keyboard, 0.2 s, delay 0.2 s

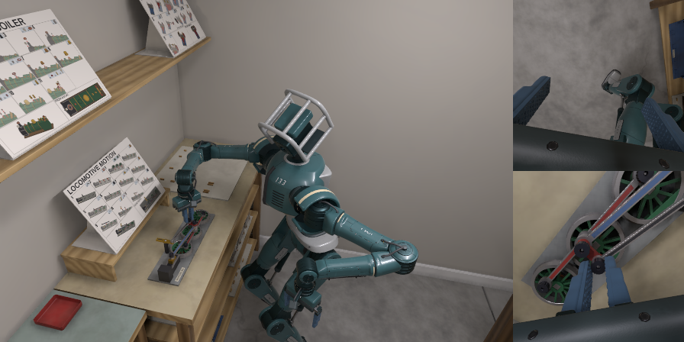R -265 1009 1196, 0 100 0, -74 0 -67, 17. L 178 1074 788, 0 100 0, -72 0 69, 110. Base. Camera 1107, 1 54 84, 100 -2 0

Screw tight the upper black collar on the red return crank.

R> f1 q6 z15
